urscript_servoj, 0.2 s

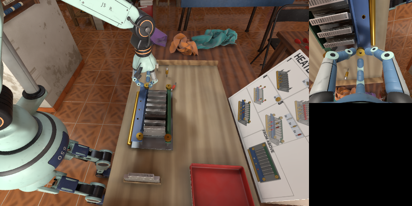R joints -31 20 99 -6 52 -106, 411 247 101, 1 0 -100, -77 64 0, 25, tips 0 -21 146, 18 10 146, -18 10 146. Torso joints 217. Base. Camera 488 -250 566, -6 63 -77, 100 5 -3
servoj([-0.5331, 0.3500, 1.7340, -0.1122, 0.9031, -1.8564])
rq_move(210)
set_thumb([0.000, -0.021, 0.146])
set_index([0.018, 0.010, 0.146])
set_middle([-0.018, 0.010, 0.146])
set_torso([0.217])
set_base([0.000, 0.000, 0.0000])

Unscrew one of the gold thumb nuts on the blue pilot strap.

servoj([-0.5349, 0.3515, 1.7322, -0.1162, 0.9054, -1.3706])
rq_move(209)
set_base([0.000, 0.000, 0.0001])
